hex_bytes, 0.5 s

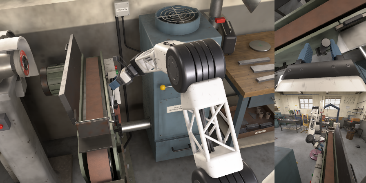R -172 855 1080, -81 57 -12, 6 29 96, 53. Camera 1909, -4 65 76, 100 5 0

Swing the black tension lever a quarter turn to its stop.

76157A7A17D183A399719
